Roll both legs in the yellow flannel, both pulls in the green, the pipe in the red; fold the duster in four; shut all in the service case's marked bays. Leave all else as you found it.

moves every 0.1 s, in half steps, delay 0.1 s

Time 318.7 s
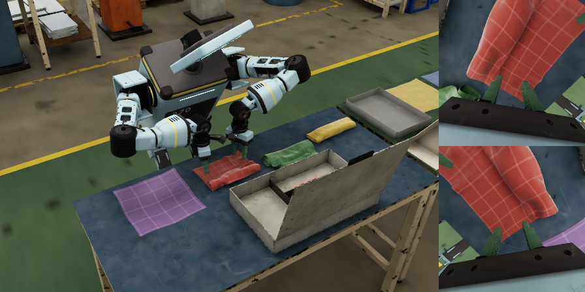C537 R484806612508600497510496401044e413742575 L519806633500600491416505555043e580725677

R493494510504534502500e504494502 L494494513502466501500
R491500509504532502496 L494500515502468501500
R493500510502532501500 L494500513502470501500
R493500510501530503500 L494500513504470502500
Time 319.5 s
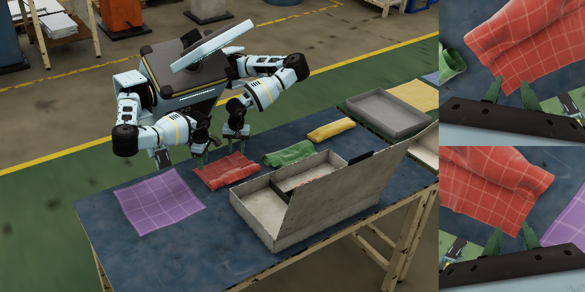C537 R481806617504600498465499406040e414742575 L517806639502600495401502511040e579723675

R492504514503536503500 L494504515501466503500e495496498
R492504514504534502500 L494504515504466502500e495496496
R490504513502532501500 L494504515504466502500e493500495
R490504513502532501500e502496501 L494504515502468501497e498496499
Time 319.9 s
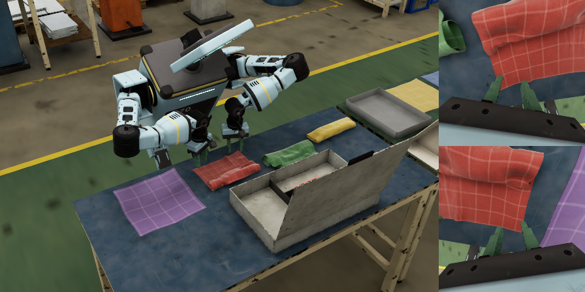C537 R479807620503600498441500419037e415743575 L515807642501600497401501484040e578722675

R492504512502532501500 L494504513502470501500
R493502510501530503500 L493502510502470501500
R493504510501526503500 L493502510502474501500
R493504510502522501497 L495504511501478503500
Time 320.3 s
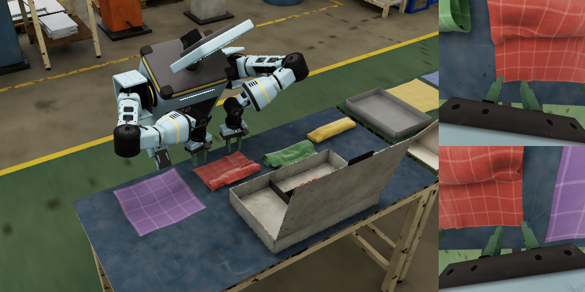C537 R477807622501600499424500435037e416742575 L514807645501600499408501462037e577722674

R494502508502518501500 L496504509501480503500
R495502507502516501500 L498502505502484501500
R496502505502512501500 L498502504502490501500
L499500502500494500500
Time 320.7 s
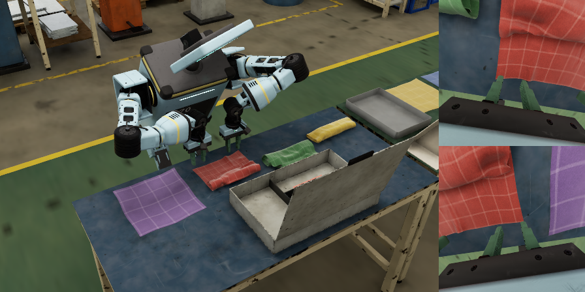C537 R476808624500600500416500446037e416743575 L513808646500600500414500450037e578723674

R500500500500502500500 L499500502
hold
hold
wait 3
R502504501 L500504500
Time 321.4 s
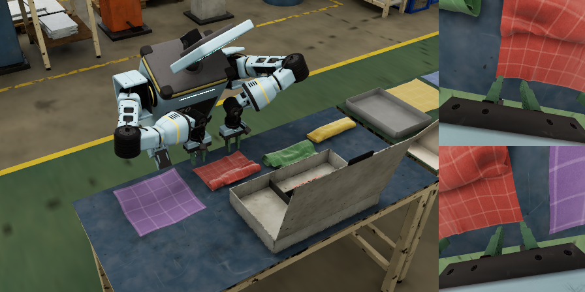C537 R475808624500600500415500448034e416744575 L513808647500600500414500448037e578723674

R502508501 L502508501
R504514500 L501514503
R505518498 L503518503
R504518500 L503518503
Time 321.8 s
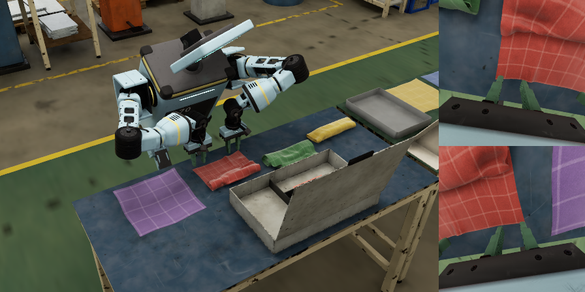C537 R476810624500600500415500448034e417745575 L513810647500600500414500448037e578724674

R502518501 L501516503
R500516500 L500514500
R500512500 L500512500e498504495
R500510500 L500512500e499498497
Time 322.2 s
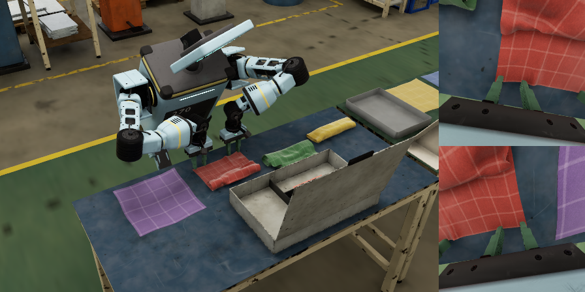C537 R476814624500600500415500448034e418747575 L513814647500600500414500448037e578726673

R500510500e504504502 L500510500
R500508500 L500508500
L501506498500500500497
R500504500 L502506501502500501496
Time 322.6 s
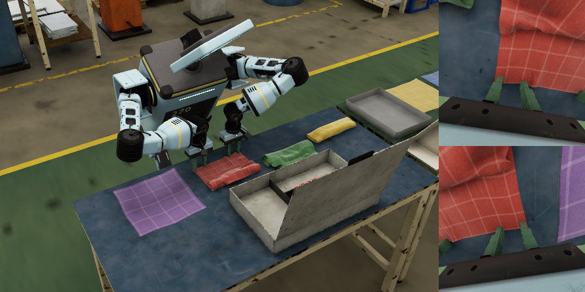C537 R477816624500600500415500448034e418748575 L513815647500600500414500448036e577726672

hold
L502506501500498500503
hold
hold
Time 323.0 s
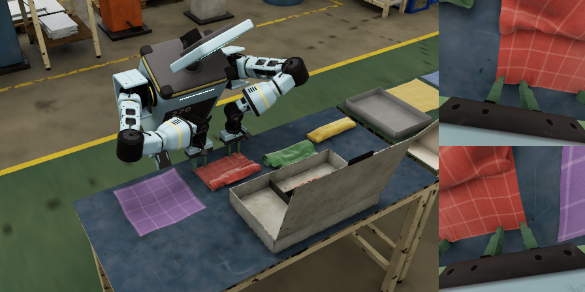C537 R477816624500600500415500448034e418748575 L513815647500600499415499448035e578726673

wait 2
R500502500500500500495 L500506500503500499494
R502502501502500501490 L500506500503500499490
L500506500
R504502502500500500494 L500506500500500500493
